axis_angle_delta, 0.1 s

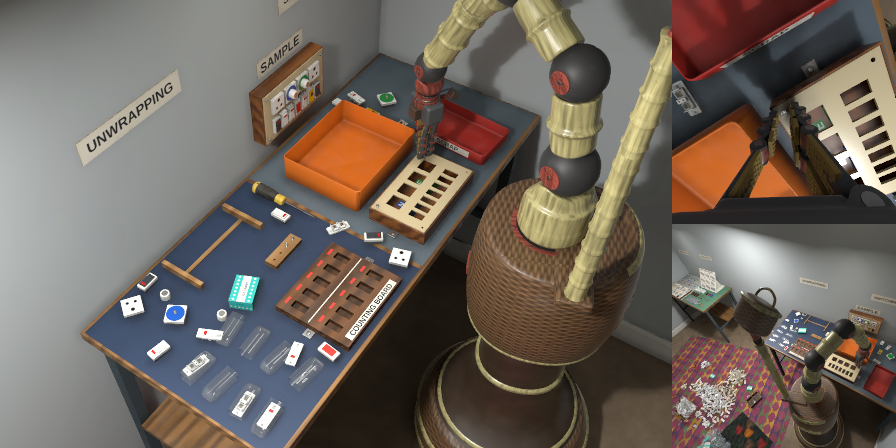R 378 -317 65, -1 0 -100, -65 76 1, 16. Base. Camera 248 1228 1474, 16 -64 -75, -97 -24 0

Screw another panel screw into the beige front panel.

position: -0.3 0.2 0.0; rotation: 0.00 -0.02 1.00 30.0
base: 0.0 0.0 0.0
